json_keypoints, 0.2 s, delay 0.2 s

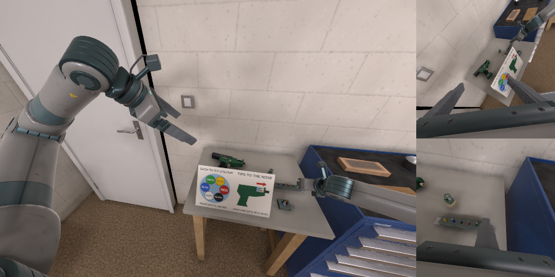R 730 -288 45, 66 9 -74, 13 -99 0, 0. L 501 224 419, 60 -32 -73, -67 -70 -25, 128. Base. Camera 140 26 636, 80 25 -55, 30 -96 0
{"right": {"points": [650.9, -298.8, 134.2, 729.0, -278.2, 44.9, 731.7, -298.1, 44.8]}, "left": {"points": [428.9, 262.6, 507.1, 451.2, 172.4, 401.1, 550.7, 275.8, 437.4]}, "base": [0.0, 0.0, 0.000]}

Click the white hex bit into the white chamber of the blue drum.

{"right": {"points": [643.7, -296.2, 161.1, 722.1, -275.7, 72.0, 724.7, -295.5, 71.9]}, "left": {"points": [429.0, 262.6, 507.0, 451.4, 172.4, 401.0, 550.9, 275.8, 437.4]}}
